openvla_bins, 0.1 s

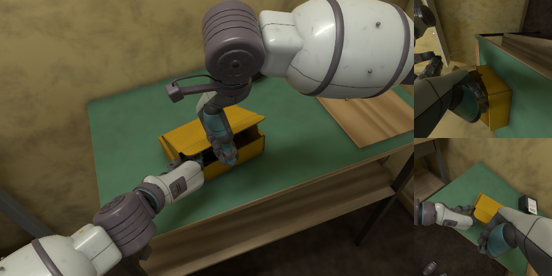R 41 34 622, 28 88 39, -31 -31 90, 0, tips 21 50 154, 30 65 155, 6 66 154. L -72 61 769, -21 -31 93, -94 32 -11, 0, tips 23 -56 149, 28 -72 155, 6 -72 154. Base. Camera 710, -10 -63 -77

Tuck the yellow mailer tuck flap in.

126 128 134 127 128 130 0 128 128 129 128 128 128 128 128 128 128 128 128 128 128 128 0 128 128 128 128 128 128 128 128 128 128 128 128
